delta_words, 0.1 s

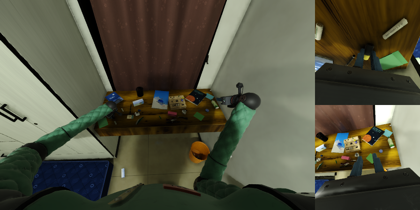R 431 553 531, -11 68 73, 99 0 15, 29. L -436 896 625, -29 94 17, -48 1 -88, 19. Base. Camera 912, 0 76 65, 100 0 0

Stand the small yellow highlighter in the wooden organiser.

R right 0 tipaway 0 L up 6 close 19 B500500500
